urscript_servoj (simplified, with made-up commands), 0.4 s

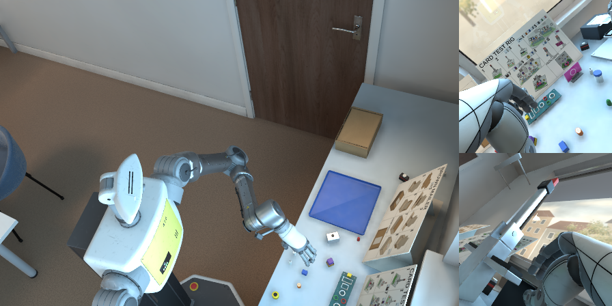R joints 13 24 -2 39 -33 70 49, 625 -363 859, 67 57 -47, 36 31 88, 25, tips 15 30 134, 25 71 135, 7 71 135, -12 71 131. L joints 14 46 -42 132 18 -73 42, 507 192 962, 4 -1 -100, -93 36 -4, 89, tips 10 1 134, 25 -104 136, 7 -104 135, -11 -104 131. Torso joints 863. Base. Camera 703 -495 2587, -29 54 -79, 95 28 -15
right: servoj([0.2300, 0.4273, -0.0272, 0.6852, -0.5844, 1.2181, 0.8509])
right: rq_move(194)
right: set_thumb([0.015, 0.030, 0.134])
right: set_index([0.025, 0.071, 0.135])
right: set_middle([0.007, 0.071, 0.135])
right: set_ring([-0.012, 0.071, 0.131])
left: servoj([0.2382, 0.7976, -0.7324, 2.3026, 0.3093, -1.2773, 0.7307])
left: rq_move(36)
left: set_thumb([0.010, 0.001, 0.134])
left: set_index([0.025, -0.104, 0.136])
left: set_middle([0.007, -0.104, 0.135])
left: set_ring([-0.011, -0.104, 0.131])
set_torso([0.863])
set_base([0.000, 0.000, 0.0000])

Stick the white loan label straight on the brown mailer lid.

right: servoj([0.2320, 0.4250, -0.0285, 0.6863, -0.5866, 1.2113, 0.8500])
right: rq_move(200)
right: set_thumb([0.015, 0.032, 0.134])
right: set_index([0.025, 0.069, 0.135])
right: set_middle([0.007, 0.070, 0.135])
right: set_ring([-0.012, 0.070, 0.131])
left: set_thumb([0.010, 0.002, 0.134])
left: set_middle([0.007, -0.104, 0.136])
set_base([0.000, 0.000, 0.0001])
